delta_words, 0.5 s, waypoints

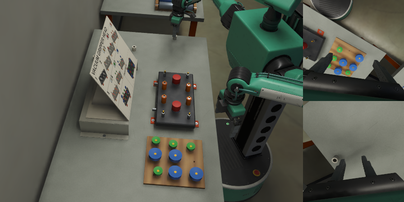R 198 1061 1582, -1 100 -1, -36 -1 -93, 44. L 319 887 757, 0 100 0, 28 0 -96, 110. Base. Camera 1151, 4 72 69, 100 -5 0

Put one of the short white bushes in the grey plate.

R right 12 down 28 away 74 tipright 1 L right 0 tipaway 0 B500500500
